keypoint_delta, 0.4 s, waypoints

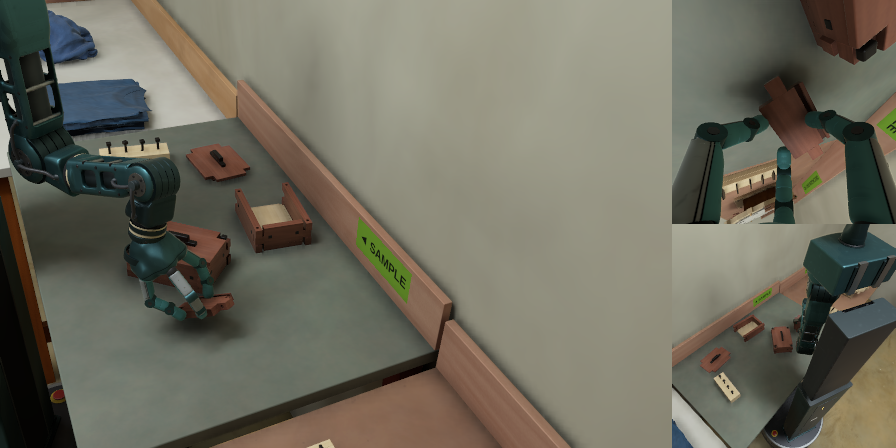R -190 801 894, 51 85 -9, 86 -50 10, 47, tips 0 -29 152, 32 19 153, -25 15 151. Base. Camera 860, 4 56 82, 100 -7 0

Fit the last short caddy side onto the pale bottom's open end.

R488506504547479527499486460t500504499i489494497m505497498 B500500500
